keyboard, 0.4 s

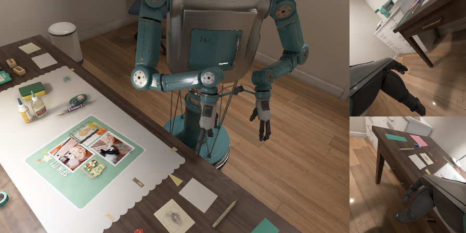R 165 720 655, 20 97 13, -36 20 -91, 77, tips 20 5 124, 20 46 120, -2 149 106. L 393 803 771, 0 100 0, -19 0 98, 96, tips 15 12 123, 21 -106 124, 4 -106 125. Camera 1498, 3 69 72, 100 -4 0

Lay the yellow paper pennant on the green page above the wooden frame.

R> a25 r10 s21 k11 e5 j2 x1 middle 4 1 0
